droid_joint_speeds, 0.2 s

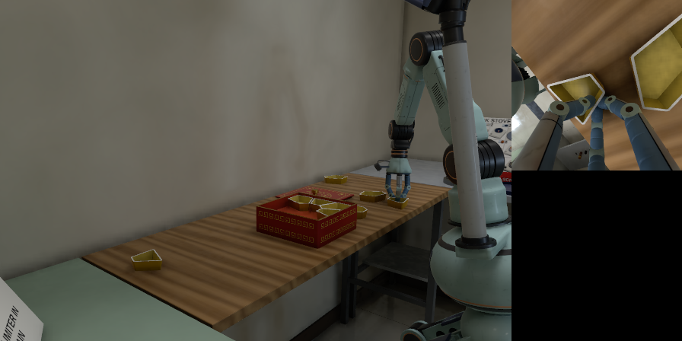R joints 38 16 124 15 40 10, 264 -207 24, -8 13 -99, 48 -86 -15, 3, tips 0 -10 147, 6 5 147, -9 5 146. Torso joints 180. Base. Camera -391 1294 447, 66 -73 -20, -74 -67 0

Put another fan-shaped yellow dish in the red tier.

[0.00, -0.01, 0.00, 0.00, 0.01, 0.00, 0.91, 0.000, 0.062, -0.045, -0.077, -0.047, -0.072, 0.081, -0.046, -0.068, 0.000, 0.000, 0.000, 0.00]
